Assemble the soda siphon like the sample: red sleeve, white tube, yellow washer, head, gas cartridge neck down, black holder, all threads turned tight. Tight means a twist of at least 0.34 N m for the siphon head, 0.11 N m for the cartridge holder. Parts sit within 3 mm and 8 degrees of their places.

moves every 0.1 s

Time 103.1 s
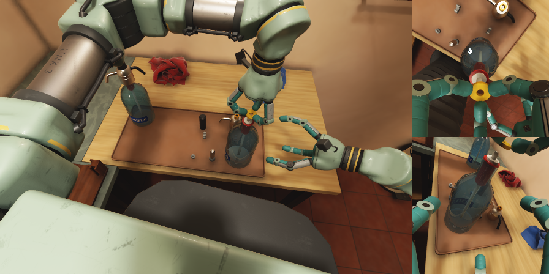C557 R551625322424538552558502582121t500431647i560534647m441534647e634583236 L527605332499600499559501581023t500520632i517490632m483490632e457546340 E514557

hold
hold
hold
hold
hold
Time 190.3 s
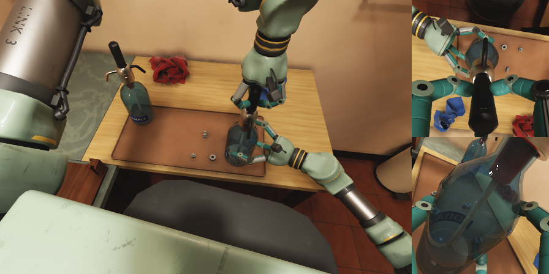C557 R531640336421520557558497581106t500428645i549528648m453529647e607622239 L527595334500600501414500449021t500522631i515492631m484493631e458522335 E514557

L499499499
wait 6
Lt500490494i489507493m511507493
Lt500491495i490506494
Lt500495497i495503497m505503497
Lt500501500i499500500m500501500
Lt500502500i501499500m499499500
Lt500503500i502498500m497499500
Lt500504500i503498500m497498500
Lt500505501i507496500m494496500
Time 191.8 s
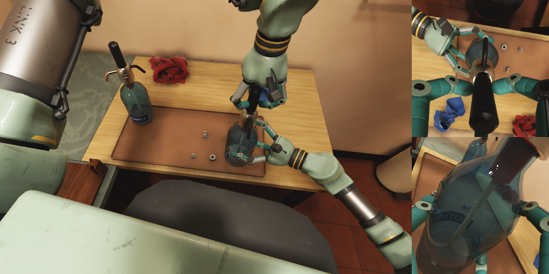C557 R531640336421520557558497581106t500428645i549528648m453529647e607622238 L527595333500600501414500449029t500526632i518491632m481491632e458522335 E514557

Lt500503501
Lt500500501i504497501m497497501
L498499499499492500500
L498501500499480500500
L498502500499462500500
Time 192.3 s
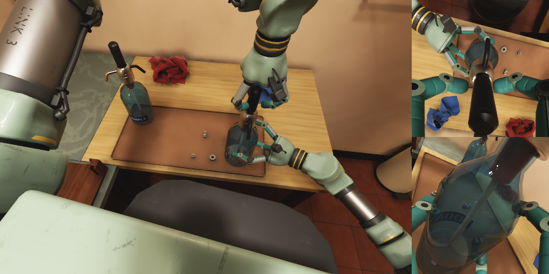C557 R531640336421520557558497581106t500428645i549528648m453529647e607622238 L527595334500600500421500438037t500527633i523487633m477487633e458522335 E514557

L498501500500446500500
L497500500500435500500
L497499500500430500500
L497499500500428500500
L497498499500427500500
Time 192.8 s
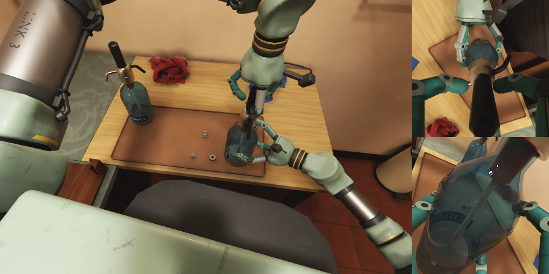C557 R531640336421520557558497581106t500428645i549528648m453529647e607622238 L527596334500600500504500400037t500527633i523487633m477487633e457525336 E514557

L497499499500427500500
L497499499500427500500
L497499498500427500500e497513504
L498499498500427500500
L498499497500427500500
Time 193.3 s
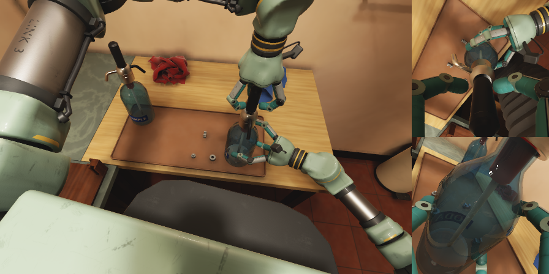C557 R531640336421520557558497581106t500428645i549528648m453529647e607622238 L526596334500600500589500455037t500527633i523487633m477487633e456529337 E514557

L498499498500427500500
L498498498501427500500
L499499497500427500500
L499499497500428500500
L499499497500428500500
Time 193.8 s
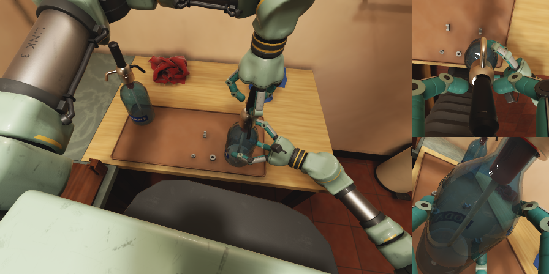C557 R531640336421520557558497581106t500428645i549528648m453529647e607622238 L526596333500600500583500556037t500527633i523487633m477487633e456533338 E514557

L500499498500427500500e503516503
L500499498500427500500
L501499498500427500500
L500499499500427500500
L500499499500427500500
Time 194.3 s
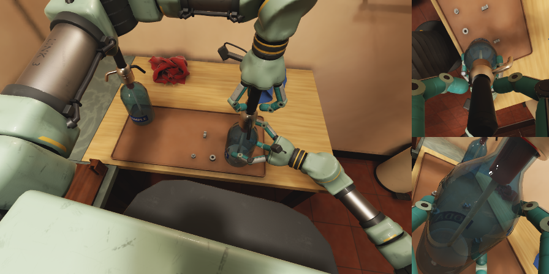C557 R531640336421520557558497581106t500428645i549528648m453529647e606622238 L526596333500600500492500600037t500527633i523487633m477487633e457539339 E514557

L500499500500427500500
L501499500500427500500
L500499500500427500500e506520501
L500499500500428500500
L499499500500428500500
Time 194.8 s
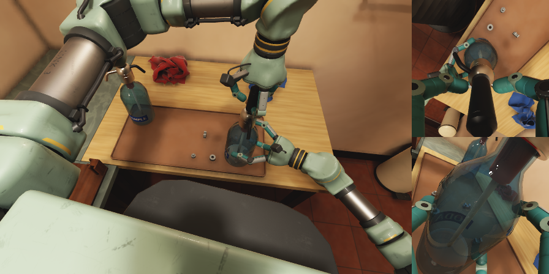C557 R531640336421520557558497581106t500428645i549528648m453529647e607622238 L527595333499600500409499542037t500527633i523487633m477487633e458546340 E514557

L499499500500427500500
L499499500500427500500
L499499500500435500500
L499499501500447500500e507526498
Re497501501 L499499501500464500500e507526498
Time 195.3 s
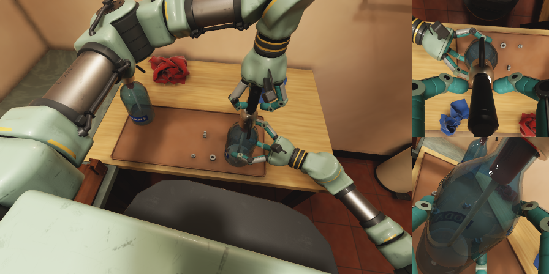C557 R531640336421520557558497581106t500428645i549528648m453529647e607622238 L527595333499600500410499457037t500527633i523487633m477487633e460554340 E514557

L499499500500480500500
L498500499
hold
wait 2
L499499499
Lt500497500i499500500m501500500
